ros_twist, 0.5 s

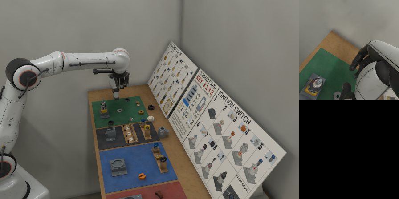R 695 11 73, 0 2 -100, 62 78 2, 21, tips 24 37 155, 24 96 157, 9 62 105, -14 57 93, -30 55 84. Base. Camera -207 -997 800, 66 57 -49, 64 -76 -1

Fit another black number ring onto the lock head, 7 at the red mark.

twist: {linear: {x: 0.169, y: 0.001, z: -0.078}, angular: {x: 0.01, y: 0.00, z: -0.48}}
gripper: {position: 0.021}
thumb: {thumb_x: 0.000, thumb_y: 0.000, thumb_z: 0.000}
index: {index_x: 0.000, index_y: 0.000, index_z: 0.000}
middle: {middle_x: 0.000, middle_y: 0.000, middle_z: 0.000}
ring: {ring_x: 0.000, ring_y: 0.000, ring_z: 0.000}
little: {little_x: 0.000, little_y: 0.000, little_z: 0.000}
cmd_vel: {linear: {x: 0.000, y: 0.000}, angular: {z: 0.000}}
